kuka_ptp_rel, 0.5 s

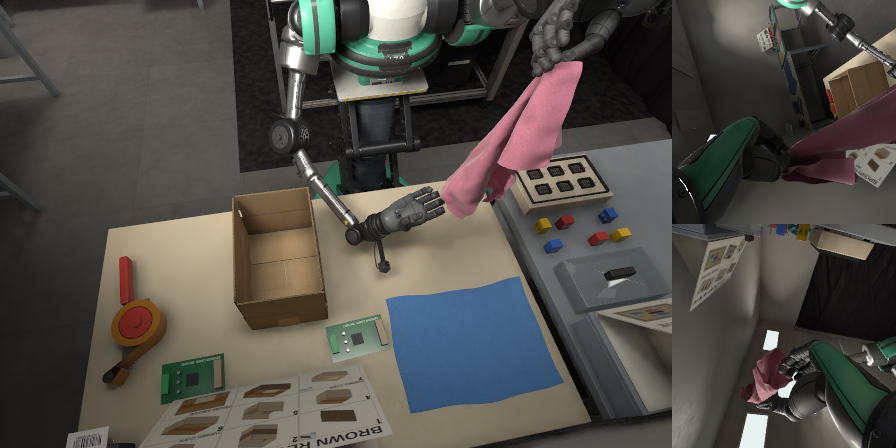R joints 41 20 -47 66 5 69 -92, 574 -38 1038, 40 11 91, -25 97 -1, 34, tips 15 22 124, 21 71 125, 4 71 125, -12 72 122, -28 74 110. L joints 128 2 -34 7 103 -97 -125, 608 32 1406, 63 -61 -47, 69 72 -1, 0, tips 16 -50 121, 19 -61 126, 3 -54 124, -13 -51 122, -27 -53 109. Torso joints 246. Base. Camera 964 -307 1711, -50 9 -86, 17 99 0

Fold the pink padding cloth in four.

R: PTP_REL {A1 -0.04, A2 0.19, A3 0.07, A4 0.43, A5 0.05, A6 -0.21, A7 0.03}
R: GRIP(34.2)
L: PTP_REL {A1 1.21, A2 -0.96, A3 2.07, A4 -2.43, A5 -2.34, A6 -0.34, A7 -1.01}
SET_torso({t1 -1.0})
